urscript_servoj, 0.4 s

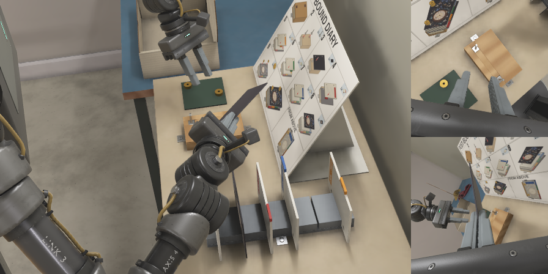R joints 22 34 -36 115 -34 -15 -87, 518 -64 202, 50 82 -26, 51 -52 -68, 1. L joints 92 42 -121 111 -33 -11 -88, 518 193 127, 24 -40 -88, -86 -51 0, 32. Torso joints 835. Base. Camera 279 -1019 1100, 14 71 -69, 96 -27 -9
servoj([0.3828, 0.5913, -0.6266, 2.0128, -0.5848, -0.2697, -1.5229]) # right
rq_move(253) # right
servoj([1.6029, 0.7388, -2.1143, 1.9406, -0.5781, -0.1989, -1.5410]) # left
rq_move(181) # left
set_torso([0.835])
set_base([0.000, 0.000, 0.0000])

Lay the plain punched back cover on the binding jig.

servoj([0.1354, 0.3577, -0.6570, 2.0160, -0.2923, -0.4178, -1.6751]) # right
rq_move(255) # right
